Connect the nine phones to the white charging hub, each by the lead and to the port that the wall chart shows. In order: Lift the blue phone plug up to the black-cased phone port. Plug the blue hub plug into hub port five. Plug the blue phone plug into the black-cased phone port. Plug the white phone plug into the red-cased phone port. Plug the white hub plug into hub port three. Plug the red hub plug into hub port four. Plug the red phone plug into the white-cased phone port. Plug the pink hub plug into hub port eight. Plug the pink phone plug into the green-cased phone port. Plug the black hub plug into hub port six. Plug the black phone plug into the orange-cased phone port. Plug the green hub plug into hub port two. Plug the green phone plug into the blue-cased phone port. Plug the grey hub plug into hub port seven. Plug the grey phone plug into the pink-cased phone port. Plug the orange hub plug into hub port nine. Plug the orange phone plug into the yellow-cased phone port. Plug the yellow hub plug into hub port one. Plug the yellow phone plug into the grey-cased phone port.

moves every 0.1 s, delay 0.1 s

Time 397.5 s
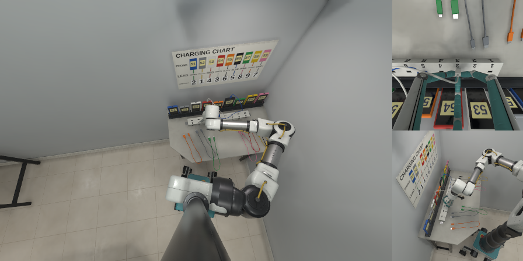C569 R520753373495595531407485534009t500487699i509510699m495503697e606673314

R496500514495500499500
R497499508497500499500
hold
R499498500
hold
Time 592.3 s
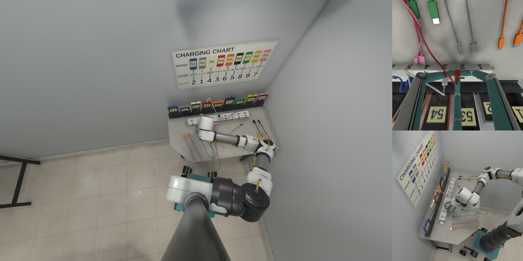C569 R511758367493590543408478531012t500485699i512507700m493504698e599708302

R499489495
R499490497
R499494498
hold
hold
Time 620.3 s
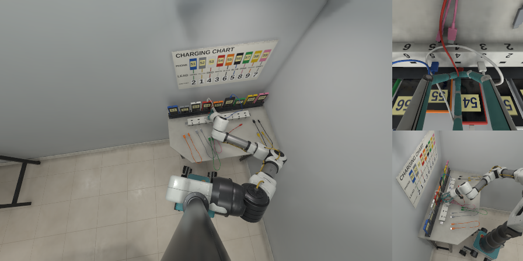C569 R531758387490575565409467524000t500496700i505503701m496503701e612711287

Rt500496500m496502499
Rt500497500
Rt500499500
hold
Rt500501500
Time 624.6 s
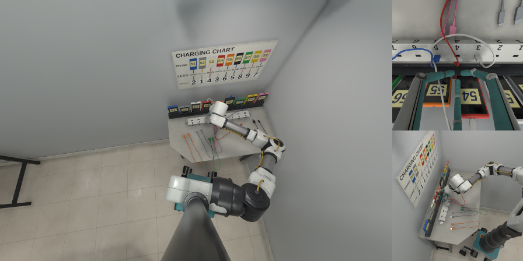C569 R531752388493590544407478531018t500484700i513508699m487508699e607700301

R501510497494500499500t500503499i497498499m503498499
R501510497494500499500t500509497i489494496m511494496
R501510497t500496503i505503503m494504503
R501508497
R500508497499500500500t500495502
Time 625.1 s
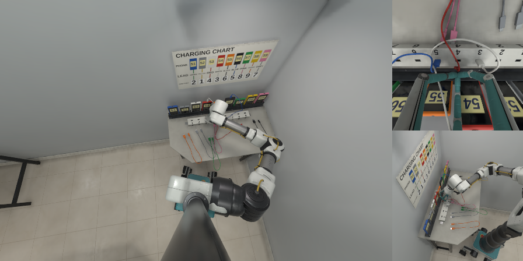C569 R532757387494593537407481532005t500490699i507504698m492504698e606701302

R500507497
R500506498499500499500i501501500
R500505498
R500503498
hold
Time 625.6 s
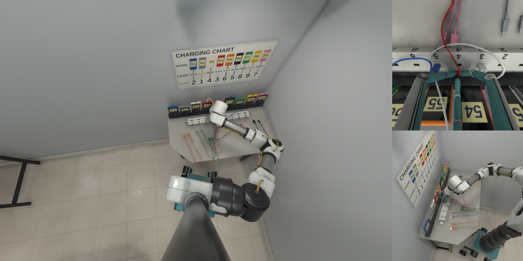C569 R532760386495593536407482533013t500487700i511506700m489507700e606702301

hold
hold
R498499499t500502500i498499500m502499500
Rt500503499i495497498m505497498
R497498500t500504499i495497498m506497498
R498498500t500504499i496497499
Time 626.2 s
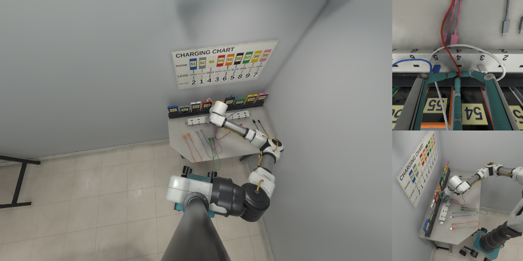C569 R532760385495593536407482533006t500490699i507505698m492505698e606702301

Rt500503499i497498499m503498499
Rt500502501i499499502m501499502
Rt500502501
Rt500503501i498499501m502499501
Rt500505500i495497500m505497500
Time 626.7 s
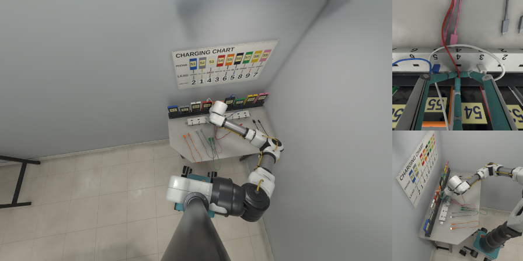C569 R532760386495593536407482533002t500492700i506504700m494504700e606702302

Rt500506500
Rt500507499i494496499m506496499
Rt500506498i495496498m506496498
Rt500510496i489492495m512492495
Rt500513494i485490493m515490493
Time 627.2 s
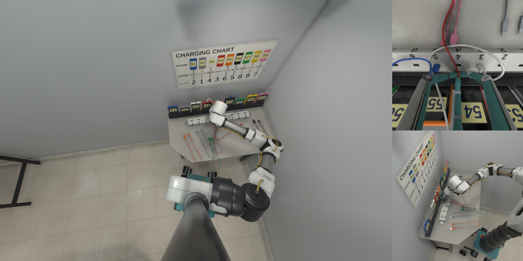C569 R532760386495593536407482533001t500493701i506504701m494504701e606702302

Rt500516493i482489491m519489491
R499501499t500521491i476485488m525485488
R499502499t500522491m525485488
Ri476485488
hold
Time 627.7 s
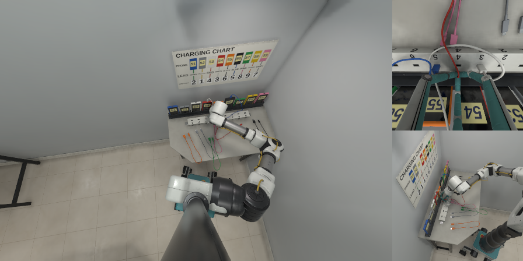C569 R532760386495593536407482533000t500493701i505504700m495503701e606702302

hold
hold
hold
hold
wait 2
R499499500
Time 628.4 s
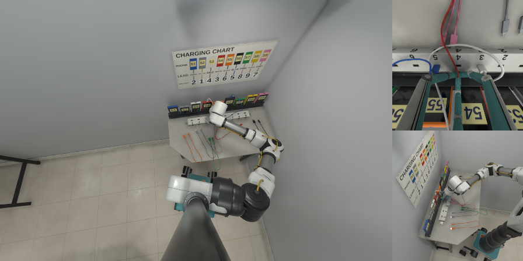C569 R532760386495593536407482533000t500494701i505504700m498503700e606702302

R499497500
R499494500
R499490500
R498485500i475485488
R498480500
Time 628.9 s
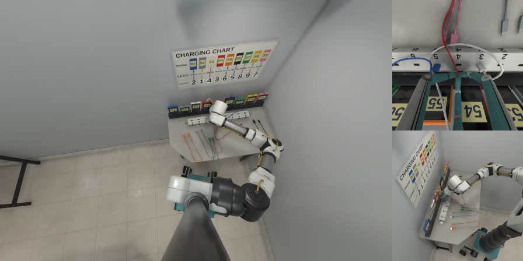C569 R532759386495593536407482533000t500494701i505504700m498502700e606701302

R498477500
R499477499499500500500
R499482496
R500487492498500500500
R500494488
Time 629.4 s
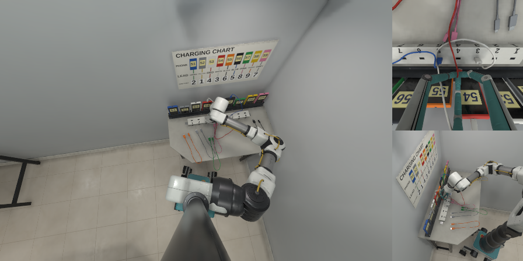C569 R532750386495593535407482533000t500494701i505504700m498502700e606698304

R500497485498500500500
R501499485498500499500
R501499487
hold
R499499496499500500500
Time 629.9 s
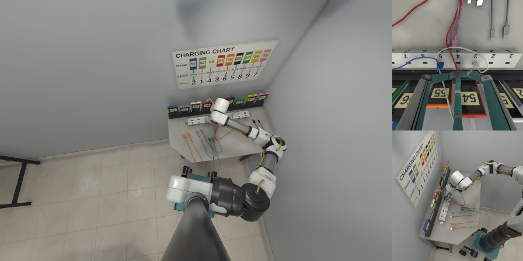C569 R533749380495594533407484533000t500494701i505504700m498502700e608698302

hold
R498499499
hold
hold
hold
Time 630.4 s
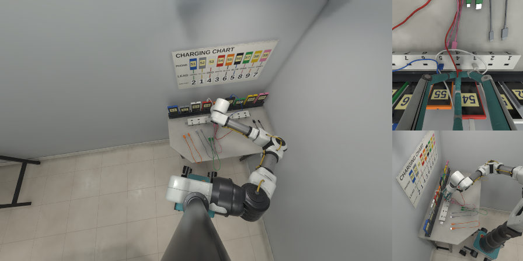C569 R533749379495595532407484533000t500494701i505504700m498502700e608698302

R501499498500497500500
R503500496500494500500
R506501494500490500500
R506501493500489500500
R505502495500490500500
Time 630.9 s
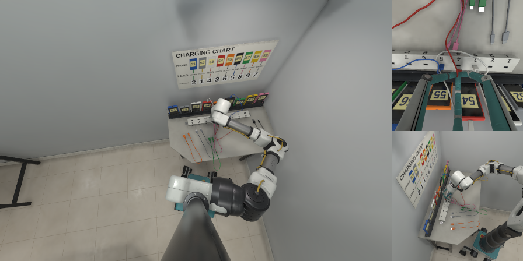C569 R534750378493595532405484528000t500494701i505504700m498502700e610697301

R503502497500493500500
R501503498m522486488
R500503499
hold
hold
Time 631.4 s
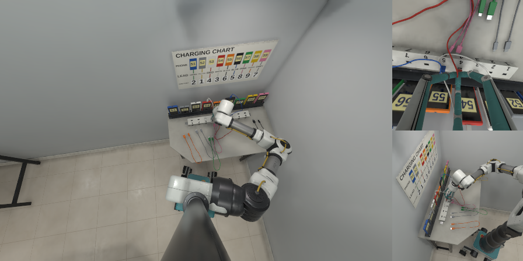C569 R535751377490595531403484518000t500494701i505504700m498502700e613697298

hold
R499499499
R500499498
R500500498
R499501499
R498502501
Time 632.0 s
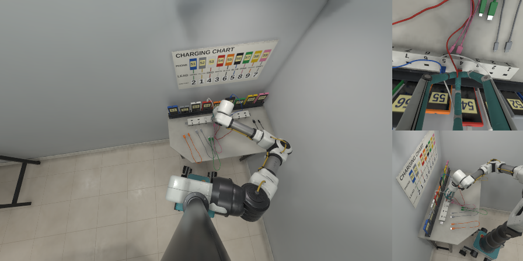C569 R535751377490595531403484519000t500494701i505504700m498502700e613697298

hold
R498501501
R498501500
R498502500
R498502500
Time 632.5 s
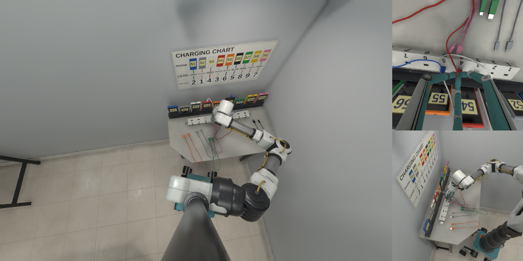C569 R535752378490595531403484519000t500494701i505504700m498502700e612697299

R497502501499501499500
R496500501497501497500e495495509
R494500502496501496500
R494500503496501496500
R494501502495502496500
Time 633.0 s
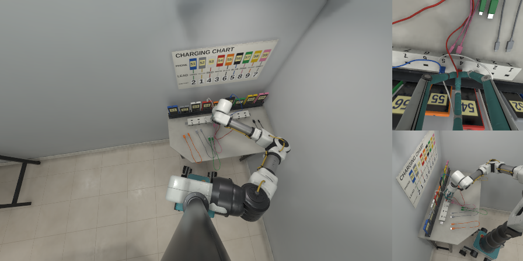C569 R534752378493596528403487520000t500494701i505504700m498502700e609696302

R494500502495502497500
R494500502495502496500
R493501502496501497500
R495501501497501497500
hold
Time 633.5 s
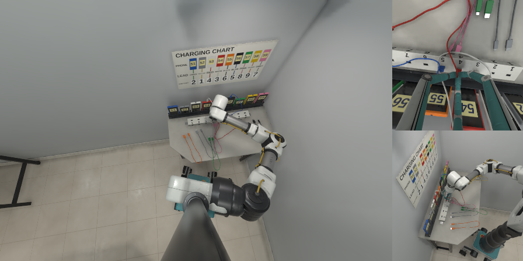C569 R533752379498597522403493523000t500494700i505504700m498502700e605694307

hold
R499502499
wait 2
R499502499500497500500
R500503499500496500500
R499503499500501500500
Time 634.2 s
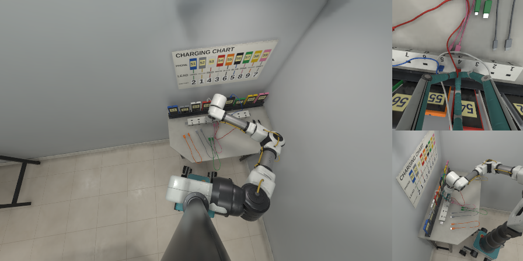C569 R533752379499598521403494523000t500494700i505504700m498503700e604694308

R499503499499506500500
R499503499499503500500
R500503500500496500500
R500503499500498500500
R500503499500505500500
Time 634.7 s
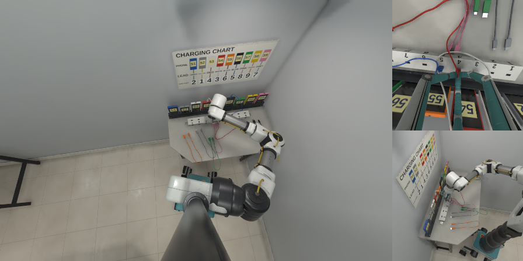C569 R533753379499598521403494523000t500494700i505504700m498503700e604694308

R500504499499505500500
R500504499500500499500
hold
hold
hold
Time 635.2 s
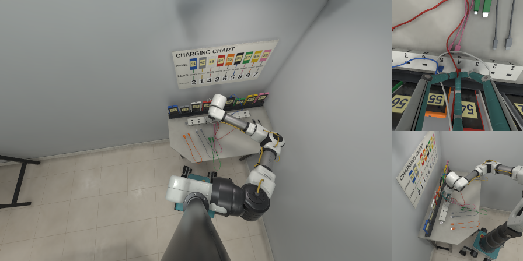C569 R533753379500598522403494524000t500494700i505504700m498503700e604694308

R500503500499500500500
hold
hold
R499503499
hold
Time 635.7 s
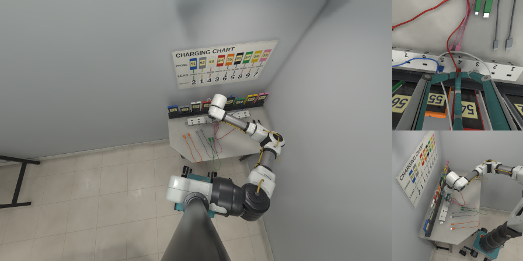C569 R533753380499598521403494524000t500494700i505504700m498503700e604694308

R499503498500499500500t500523490i473483486m524485486
R500504498500498500500m525484486
hold
R500504499499502499500
R499505499
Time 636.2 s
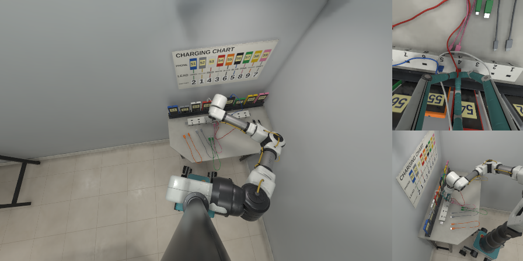C569 R533753379499598522403494522000t500494700i505504700m498503700e605694307

R499505499499501499500
R500505499500498500500
R500505498500499500500t500523490
hold
hold
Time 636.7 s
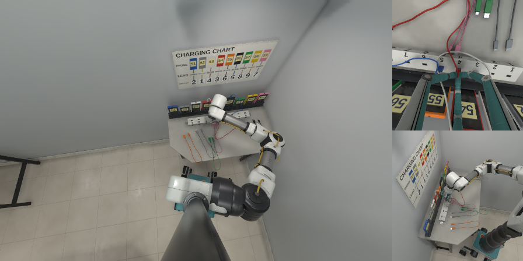C569 R533753380499598521403494523000t500494700i505504700m498503700e605695308

hold
hold
R500505499499499500500
R500506500499498500500
R500507500500501499500
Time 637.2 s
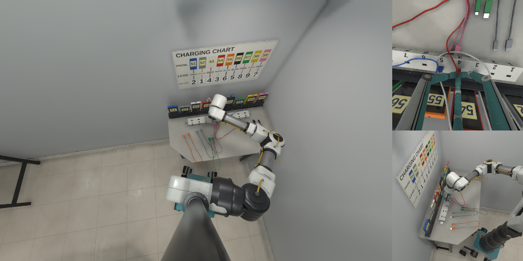C569 R533753379499598521403494523000t500494700i505504700m498503700e605695308

R500507499500504499500
R500508498500502499500
R500508499499498500500
R500508499499498500500
R500508499499500500500
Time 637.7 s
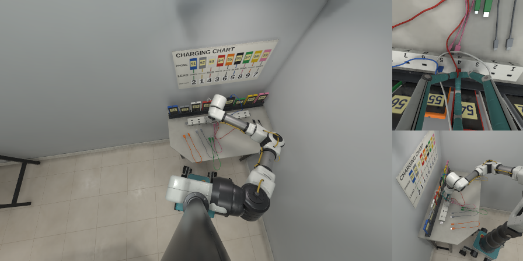C569 R533754380499598522403494523000t500494700i505504700m498503700e604695308

hold
hold
R500505499
hold
hold
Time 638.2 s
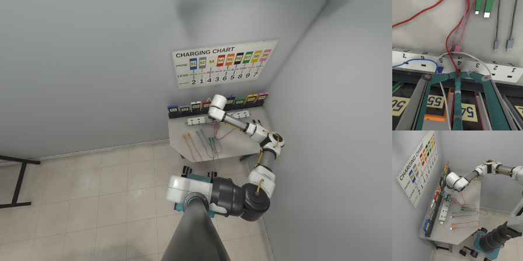C569 R533754380499598521403494523000t500494700i504505700m498502699e604695308

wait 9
R500504499
R500503499t500534483i460475475m538478476
R500502499t500546474i447467460m551470461
R500501499m551470461
Rt500533482i460475473m538478474
Rt500508494i488491492m510494493
Rt500489499i509503499m489506500
Rt500487500i513506500m486508501
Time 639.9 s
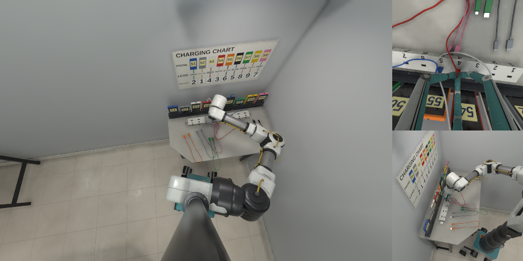C569 R533754379499598521403494523000t500493698i504504698m497502698e604695307

Rt500486502i514506502m484509503
Rt500495501i506503501m491504501
Rt500500501m499501500
Rt500502500i499500500m502499500
R499496500
R499492500
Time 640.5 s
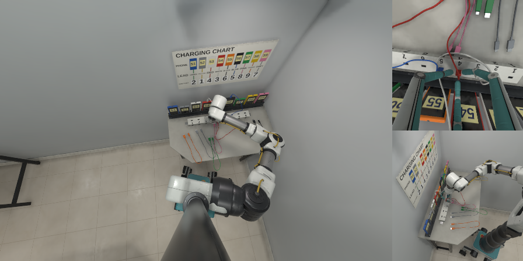C569 R533755379499598521403494523026t500481700i517510699m483510699e604695307

R499488500
R498485499
R498482500
R498479501
R499473501
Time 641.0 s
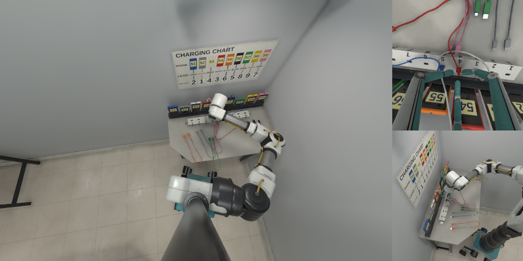C569 R533750379499598521403494523025t500482700i516510699m484510700e604693308

R499467501
R498464500
R498467500
R498477499
hold
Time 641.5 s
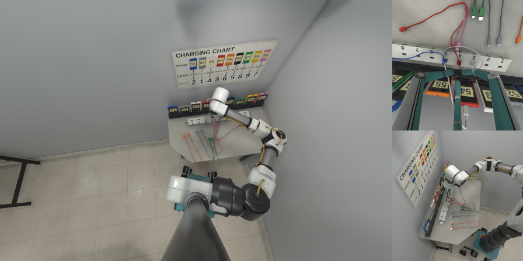C569 R533738380499598521403494523025t500482700i516510699m484510700e604688310

hold
hold
hold
R501500491t500501500m501499500
R504502481t500509497i490494496m511494496
R509505465t500502500i499499500m502499500e522504481
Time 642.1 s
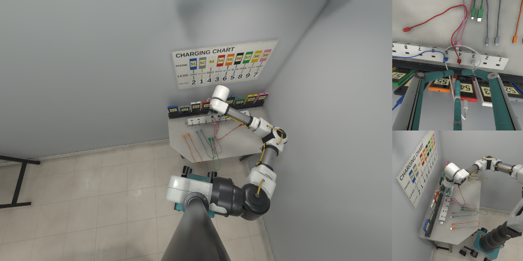C569 R533735378499598521403494523023t500483699i516509699m485509699e606687310

R513507453t500505498i494496498m506496498
R516509443500501500500t500513496i484491494m516491494
R518510440499503500500t500498501i502501501m497501501
R524512449498511501500i508505504
R531513463497520502500
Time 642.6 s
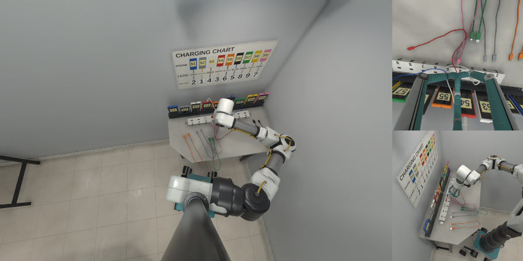C569 R539738360499598522403494524001t500492697i506503696m495503696e616690300

R538514483496531503500m497502501
R543514497495539504500
R547515505495546504500
R549516508496549504500
R551517508496551502500
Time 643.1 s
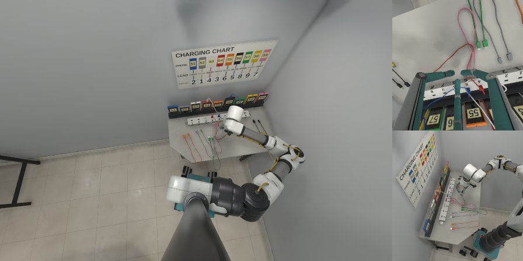C569 R555744352503599516424492565018t500485699i514508700m487508699e625693287

R551517509497550502500
R550516513498546501500
R547515517499539500500e505500491
R540514523499527499500e501498499
R533512527499516499500
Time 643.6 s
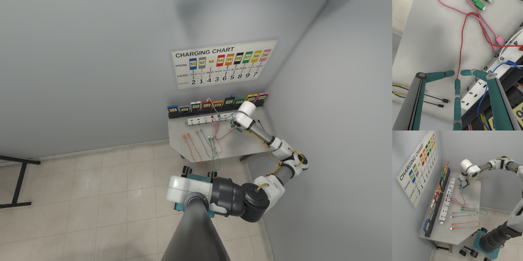C569 R578752356508599507485494599018t500485699i514508700m486508699e628695280

R523510526
R515507520
R507503511
R502500505
R500498501
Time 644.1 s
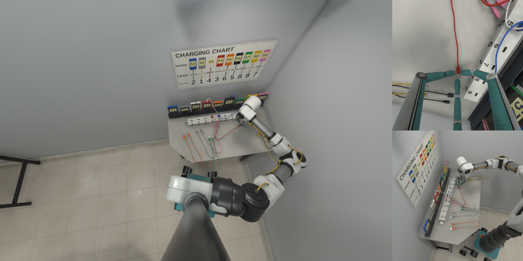C569 R589757366509600504500496600018t500485699i514508700m487508699e626694283

hold
hold
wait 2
R500507500501499500500
R501516500
R502524500501498500500
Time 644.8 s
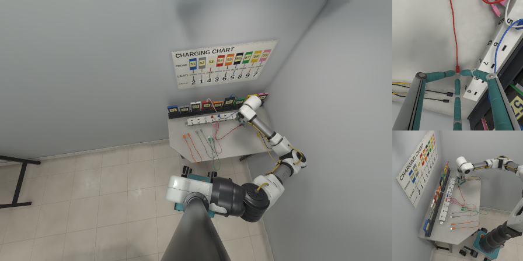C569 R589757366509599505499495600018t500485699i514508700m487508699e626694283

R501526500500498500500
R500522500
R499516500
R499509499
R500506499
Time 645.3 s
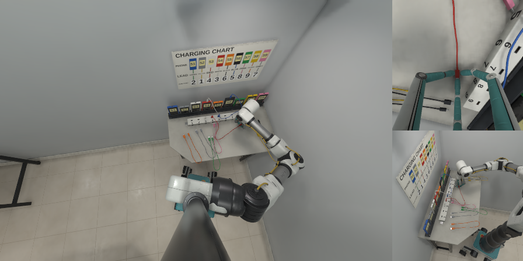C569 R590767367509599505497495600018t500485699i514508700m487508699e625698281

hold
hold
hold
Rt500504500i496498500m499500500
hold
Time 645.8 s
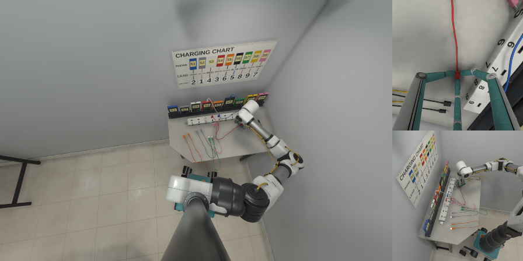C569 R590769367509599506497494600019t500485699i514508699m486508699e625698281

Rt500505500i496498500
Rt500502499i498498499m504498499
Rt500505498i493495497m510494497
Rt500508497i489493496m513493496
Rt500509497i489493496m512493496
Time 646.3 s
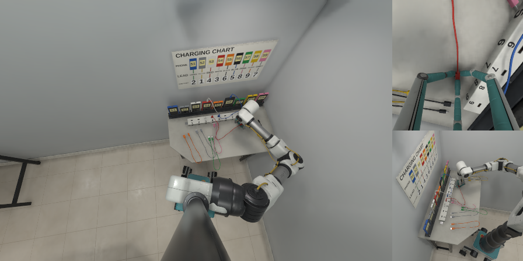C569 R590769367509599506497494600014t500488699i511506699m486508699e625698281

hold
R498499498m510494497
R498495498
R498488499
R498478499i489492495m507495498
